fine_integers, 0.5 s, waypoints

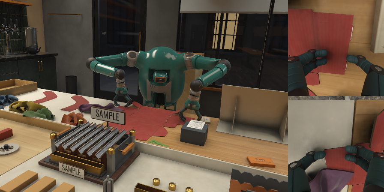R 383 -222 3, 2 10 -99, 19 98 10, 44, tips 0 -33 130, 12 28 130, -12 28 130. L 553 248 3, -2 -11 -99, 19 98 -11, 44, tips 0 33 130, 12 -28 131, -12 -28 131. Base. Camera 1936 220 530, -95 -18 -26, -19 98 4
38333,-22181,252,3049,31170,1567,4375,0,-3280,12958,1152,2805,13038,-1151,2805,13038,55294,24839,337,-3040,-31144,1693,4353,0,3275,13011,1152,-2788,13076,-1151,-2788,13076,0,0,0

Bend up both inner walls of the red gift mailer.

38476,-21311,686,2965,31168,1872,2985,0,-2156,12920,1151,2775,13048,-1152,2775,13048,55068,24026,762,-3040,-31048,1975,2957,0,2294,12931,1152,-2811,13102,-1152,-2811,13102,-1,23,0
